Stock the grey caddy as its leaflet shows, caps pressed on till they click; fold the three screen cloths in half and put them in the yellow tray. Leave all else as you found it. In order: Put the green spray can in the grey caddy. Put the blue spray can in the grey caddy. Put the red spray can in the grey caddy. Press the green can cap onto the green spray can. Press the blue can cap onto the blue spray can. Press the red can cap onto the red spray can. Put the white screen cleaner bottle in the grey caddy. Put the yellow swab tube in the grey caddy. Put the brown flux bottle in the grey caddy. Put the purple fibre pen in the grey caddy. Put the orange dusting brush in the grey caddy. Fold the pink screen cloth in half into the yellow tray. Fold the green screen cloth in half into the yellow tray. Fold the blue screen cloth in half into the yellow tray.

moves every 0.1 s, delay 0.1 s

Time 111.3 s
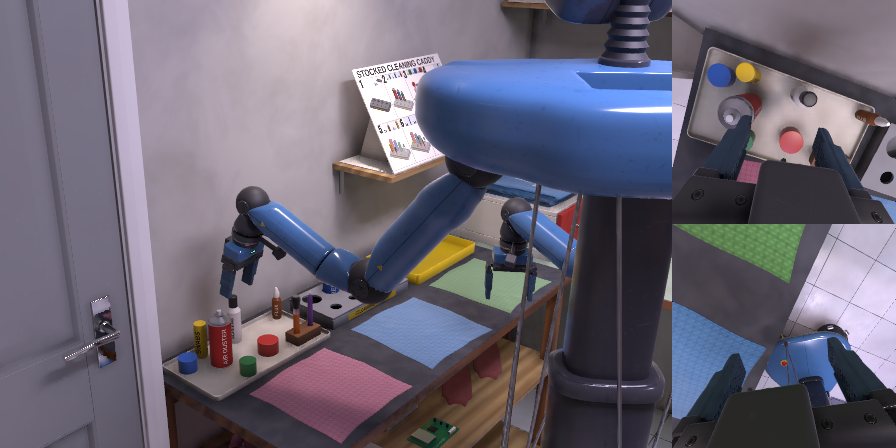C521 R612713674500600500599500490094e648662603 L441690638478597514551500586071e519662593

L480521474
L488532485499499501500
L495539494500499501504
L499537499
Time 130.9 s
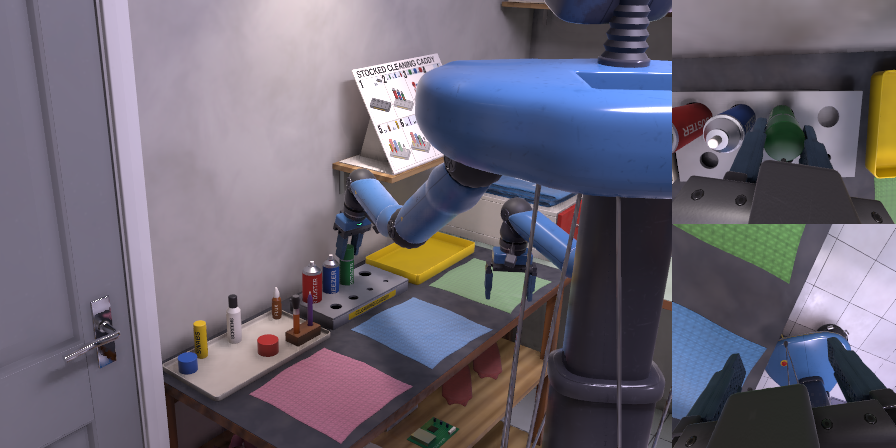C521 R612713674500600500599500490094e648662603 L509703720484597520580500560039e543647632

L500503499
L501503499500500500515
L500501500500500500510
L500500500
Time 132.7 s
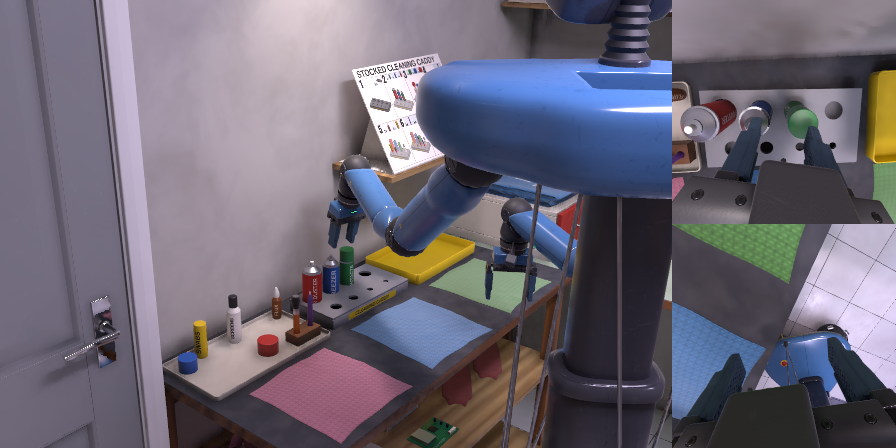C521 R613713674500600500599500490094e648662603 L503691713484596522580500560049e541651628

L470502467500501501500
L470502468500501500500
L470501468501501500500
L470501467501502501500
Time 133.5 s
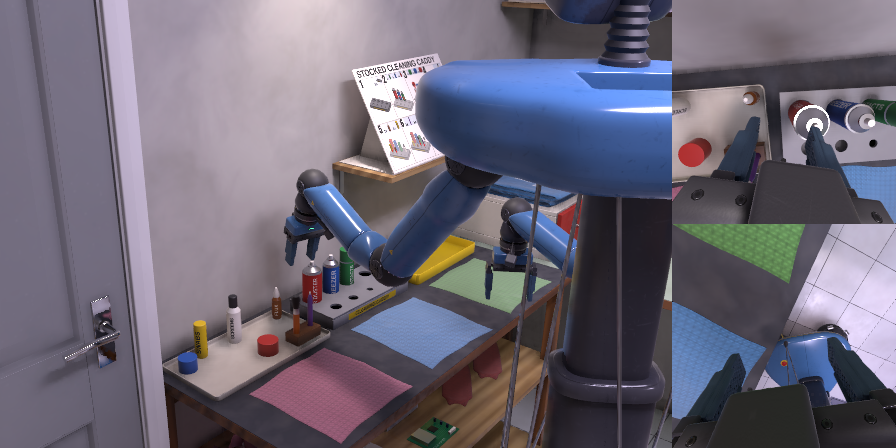C521 R612713674500600500599500490094e648662603 L476692684484596524583499556053e532661610

L470501468501501501500
L470500467501501501500
L470500467500501501500
L470501468500501500504
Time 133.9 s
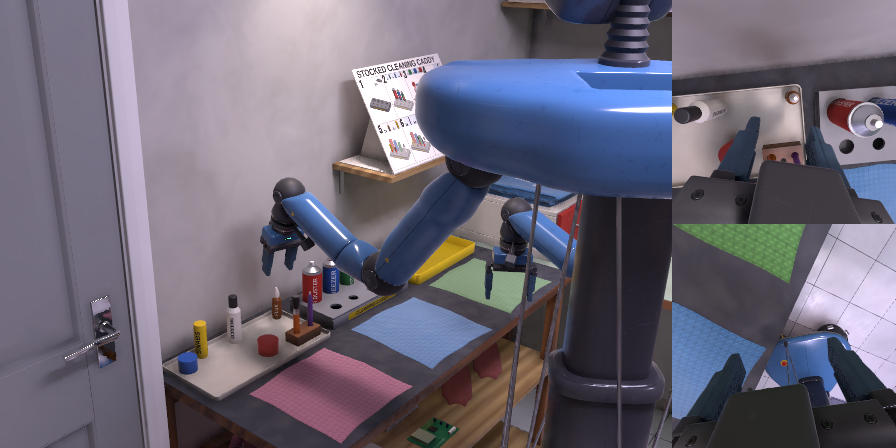C521 R612713674500600500599500490094e648662603 L463692670484595525584500555053e527662603

L470501468501501500500
L470501467501501501500
L470501467500502501500
L470500467500502501505
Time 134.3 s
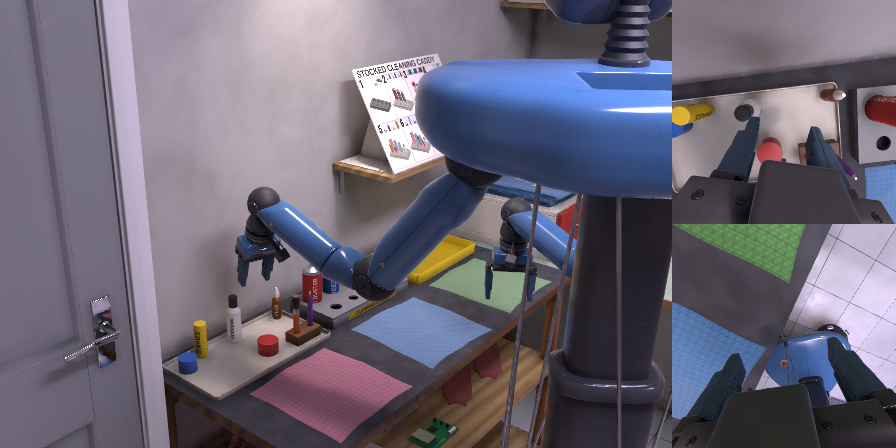C521 R612713674500600500599500490094e648662603 L449693655484595527585500553057e522662597

L471500467
L471500468501501500497
L470500468
L470501467500501501500
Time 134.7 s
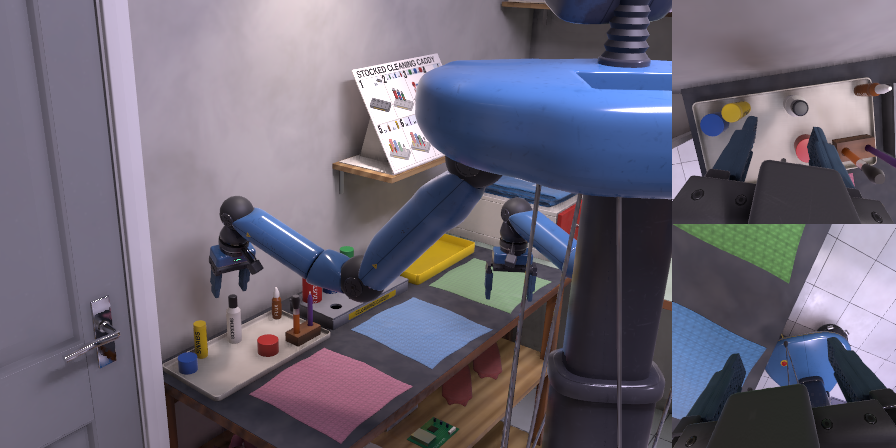C521 R612713674500600500599500490094e648662603 L436693641484595528586499551059e515660592

L470501467500501501500
L470502468501501501500
L471507469501501501500
L475514471
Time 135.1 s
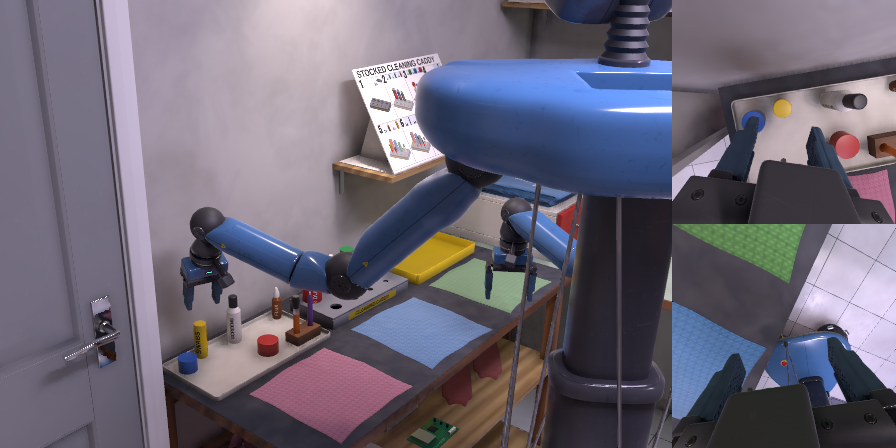C521 R612713674500600500599500490094e648662603 L422694627484594529587500549056e507656586

L482526479500501501500
L489536488500501501504
L495541495
L499540499
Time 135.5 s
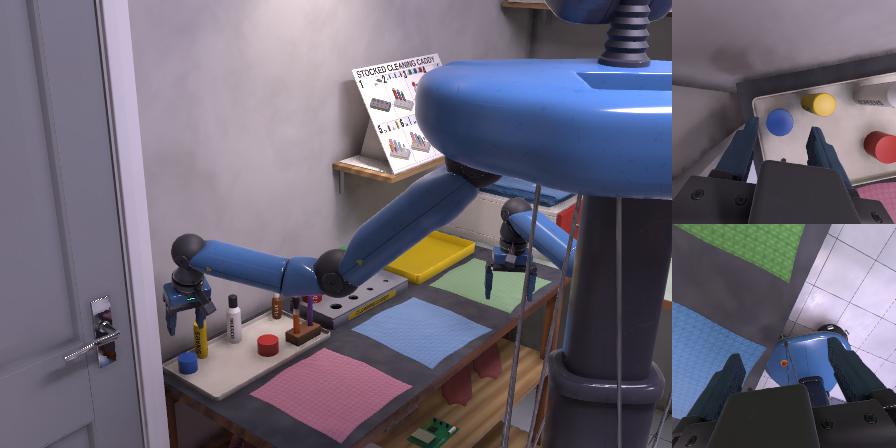C521 R612713674500600500599500490094e648662603 L415707619484594530588500548056e502653582

L501533500
L501526500500499500504
L500521501500499500497
L500518500
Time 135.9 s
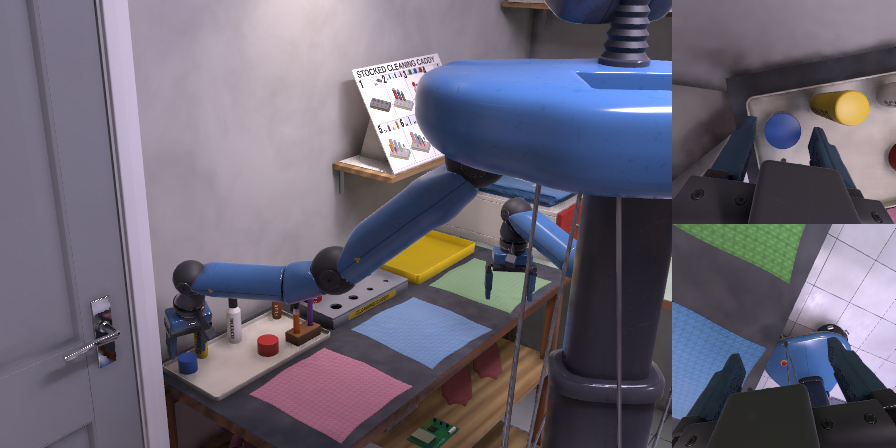C521 R612713674500600500599500490094e648662603 L415721619484594530587499549060e501651582

L500515500
L500512500
L501506500
hold
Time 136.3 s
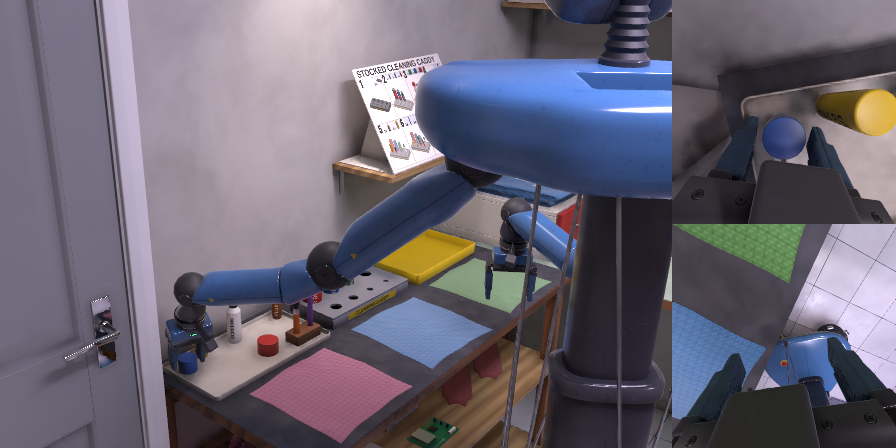C521 R612713674500600500599500490094e648662603 L415728619484594530587500549057e499649583

hold
hold
L500500500
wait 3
L500499500500500500460
L500499500500500500460
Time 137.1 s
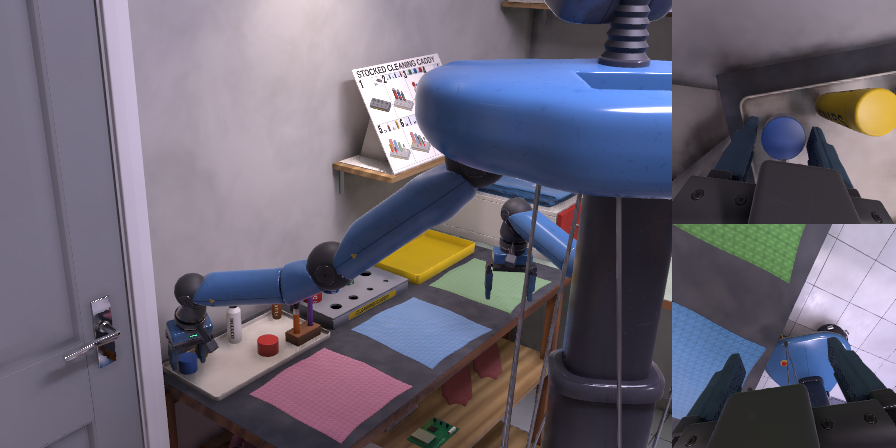C521 R612713674500600500599500490094e648662603 L415728619484594530587500549057e499649583

L500500500500500500460
L500500500500500500460
L500500499500500500490
L500500499500500500490
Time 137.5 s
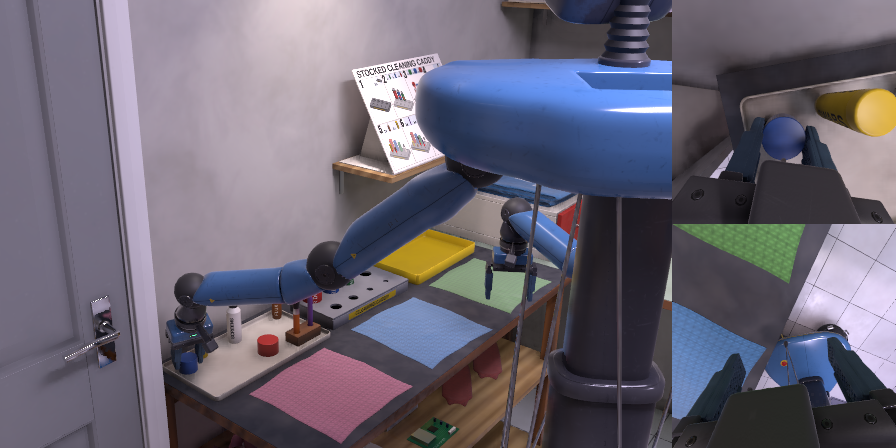C521 R612713674500600500599500490094e648662603 L415728619484594530587500549044e499649583

L501500500500500500490
hold
hold
L500500500
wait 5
L499501500
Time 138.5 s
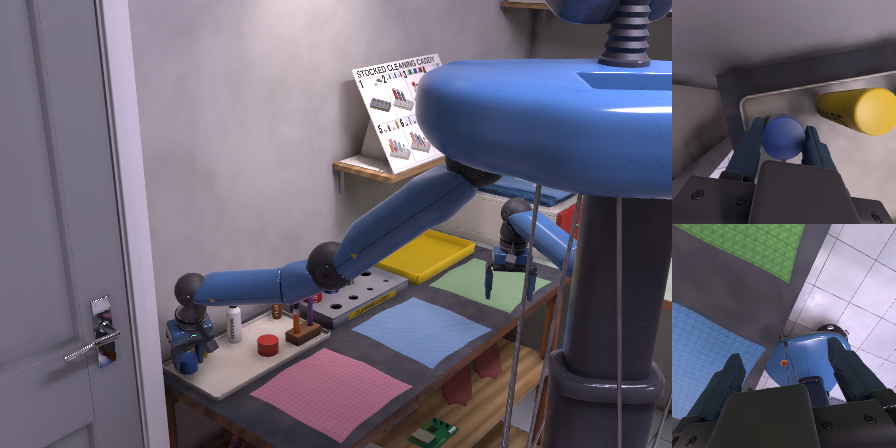C521 R612713674500600500599500490094e648662603 L415728619484594530587500549044e499649583

hold
hold
L500496500
L500489500
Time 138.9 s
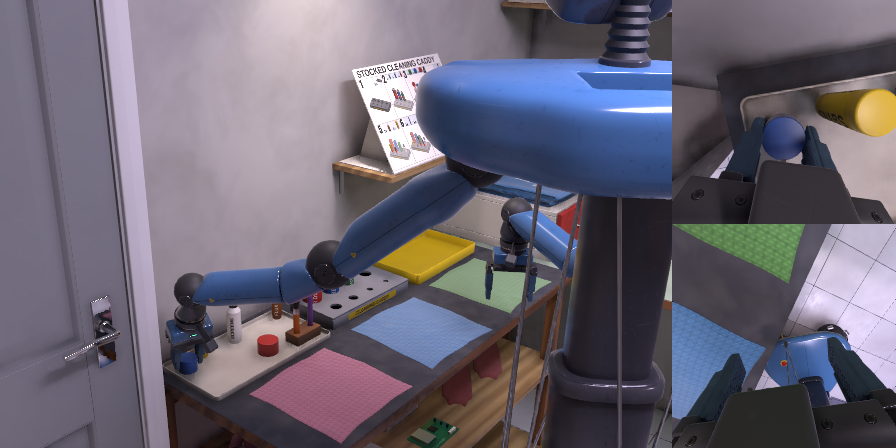C521 R613713674500600500599500490094e648662603 L415727619484594530587500549044e499649583

L500478499
L501470499
L501463499
L502459499
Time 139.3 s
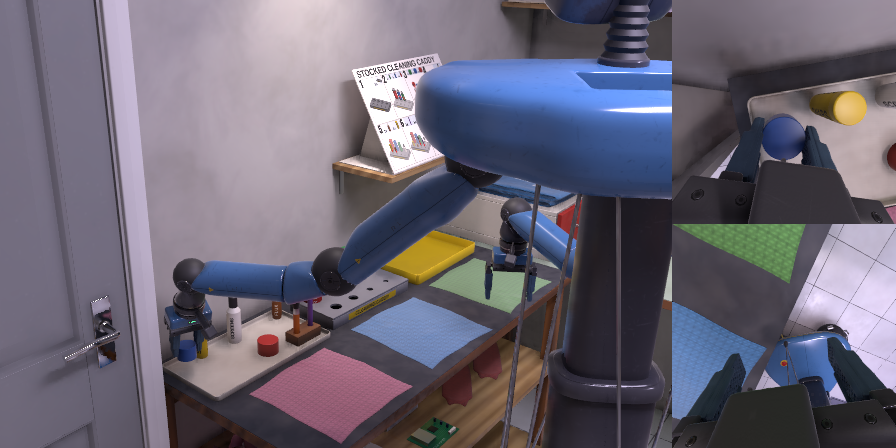C521 R612713674500600500599500490094e648662603 L415717619483594530587500549044e502652582

L501457499
L502457501
L508460507
L515466515500499500500
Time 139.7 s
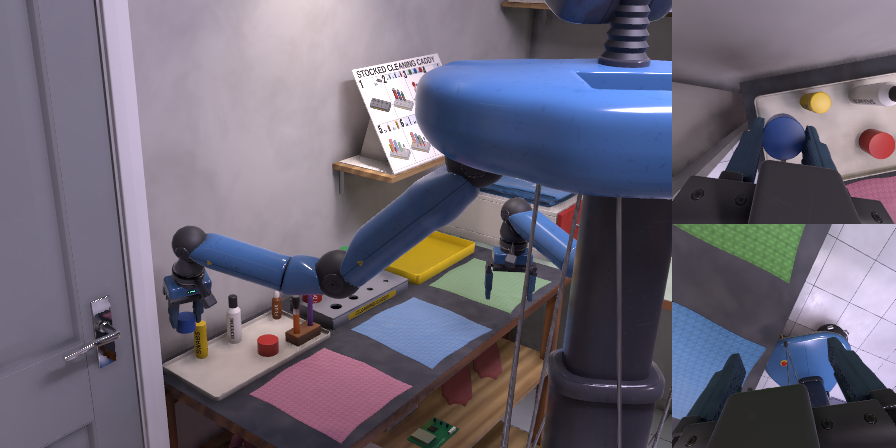C521 R612713674500600500599500490094e648662603 L416698619483594530587500549044e503653582

L522478523500498500500
L526489529500497500500
L529496533500497500500
L529498533500498499500
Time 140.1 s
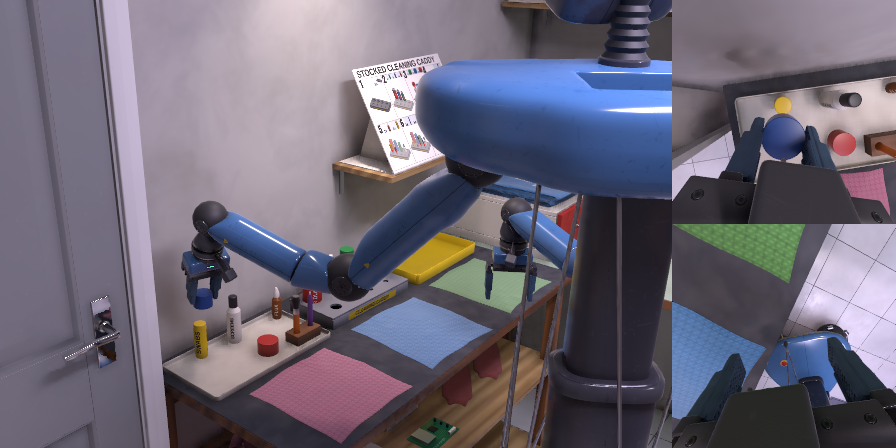C521 R612713674500600500599500490094e648662603 L426690630482594529585501552044e508657586

L529499532500497499500
L529498532501497500500
L529499532501497500500
L529498532500497500500
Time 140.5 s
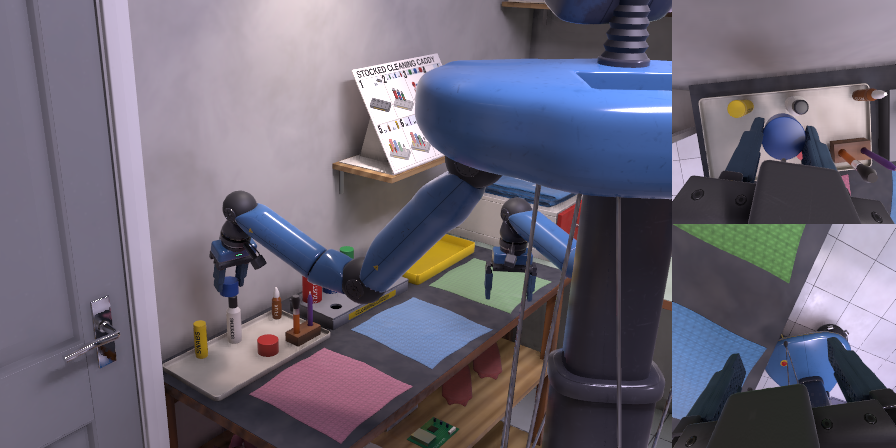C521 R612713674500600500599500490094e648662603 L439689644480594528583500556044e516661591

L529498532500497500500
L529499532500497500500
L528499532500497499500
L528498531500498499500
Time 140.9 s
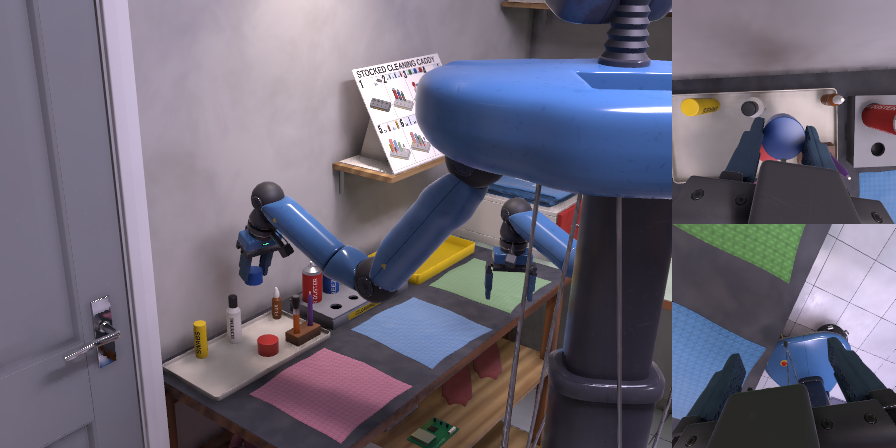C521 R612713674500600500599500490094e648662603 L452689658479594527580500560044e523663597

L529497531500498500500
L529498532501497500500
L529498532501497500500
L529498532500497500500
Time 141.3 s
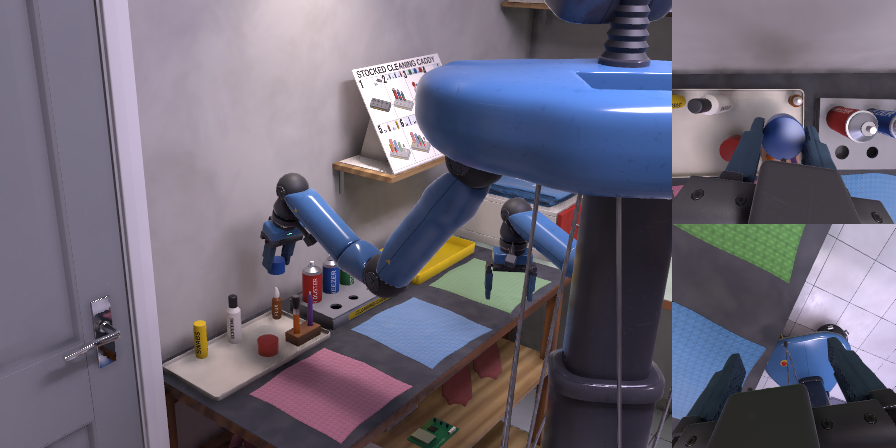C521 R612713674500600500599500490094e648662603 L465688672478594526577500563044e528663602

L529498532500497500500
L529499532500497500500
L529499532500497500500
L529498532500497500500
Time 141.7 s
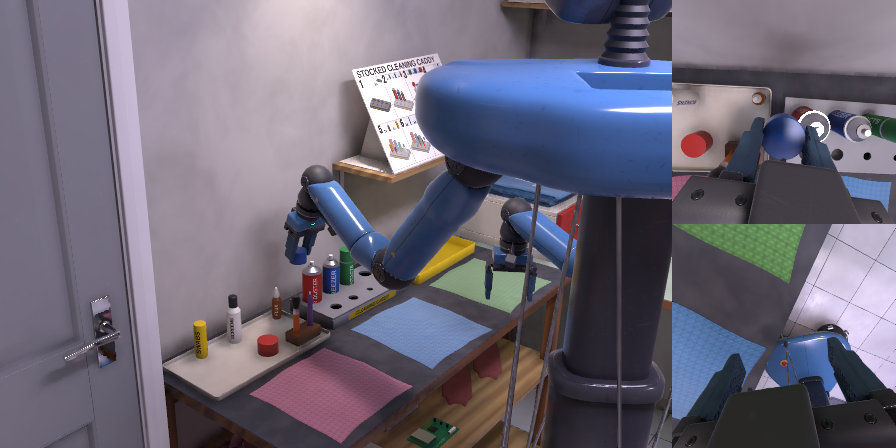C521 R612713674500600500599500490094e648662603 L478688686477594525574500567044e533662609

L529498531500498500500
L529498531501498500500
L528500531501497499500
L525504528500497499500
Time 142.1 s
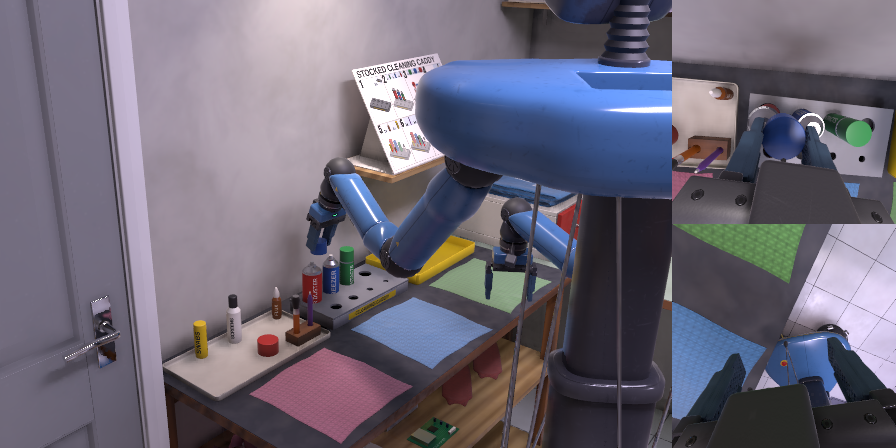C521 R612713674500600500599500490094e648662603 L491687700476594524571500570044e538659617

L517511519500498500500
L509517510
L504517503
L501513500
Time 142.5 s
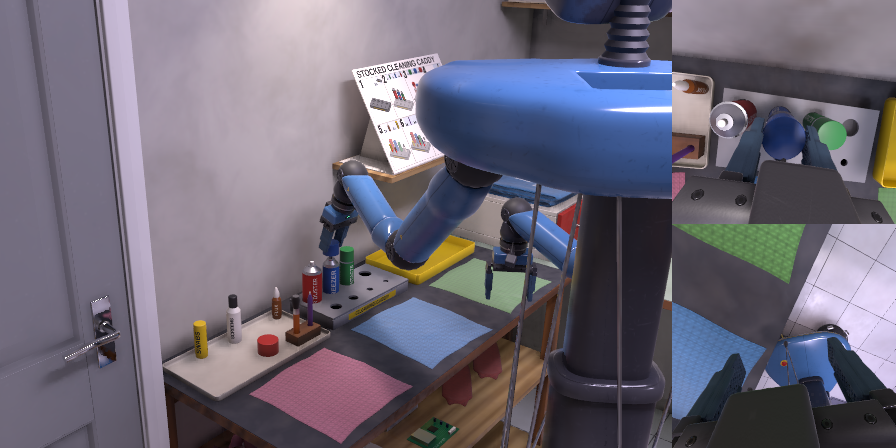C521 R612713674500600500599500490094e648662603 L497693708476594523569500572044e541656622

L499510499
L499507499
L500504499
hold
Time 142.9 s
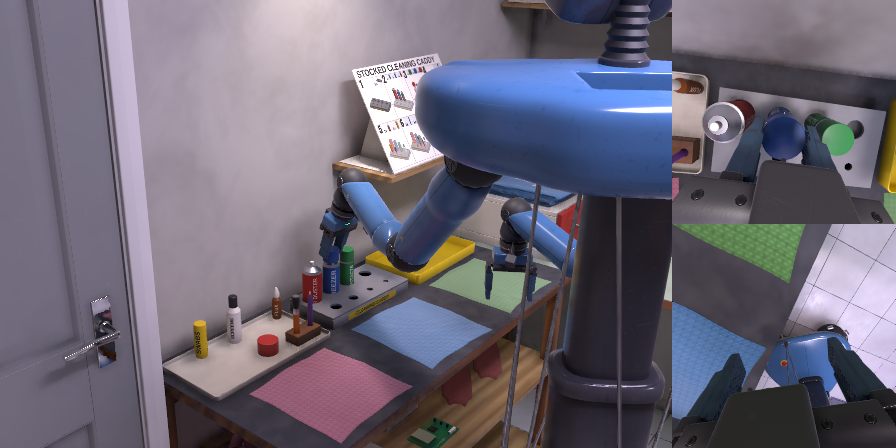C521 R612713674500600500599500490094e648662603 L497697707476594524570500572044e542657621

hold
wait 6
L501501500
L501503500
L500504499
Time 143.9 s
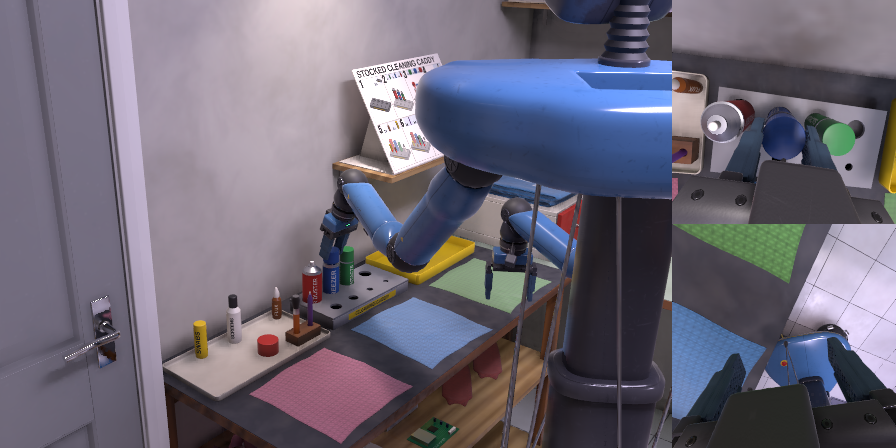C521 R612713674500600500599500490094e648662603 L498697707476594524570500572044e542657621

L500505499
L500505500
L500505500
L500505500
